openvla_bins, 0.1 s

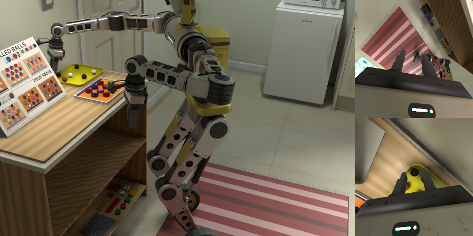R -622 -236 2036, -21 90 37, -50 -43 76, 38. L -161 11 1430, -13 89 44, -29 -46 84, 42. Base. Camera 851, 4 -88 -48

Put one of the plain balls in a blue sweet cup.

128 131 129 128 128 128 88 128 128 128 128 128 128 98 128 128 128
